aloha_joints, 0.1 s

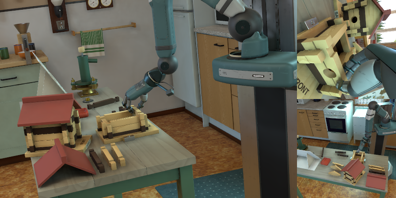R joints 64 40 139 -51 -47, 254 -409 86, -24 -52 -82, 88 -47 4, 12, tips 15 33 124, 23 60 125, 7 60 125. Torso joints 657. Base. Camera 1350 918 550, -64 -73 -24, -73 68 -11
[1.113, 0.703, 2.430, -0.886, -0.824, 0.12, 0.015, 0.033, 0.124, 0.023, 0.060, 0.125, 0.007, 0.060, 0.125, 0.657, 0.000, 0.000, 0.000]

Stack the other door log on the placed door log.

[1.112, 0.704, 2.430, -0.886, -0.823, 0.09, 0.015, 0.032, 0.124, 0.023, 0.059, 0.125, 0.007, 0.059, 0.125, 0.657, 0.000, 0.000, 0.000]
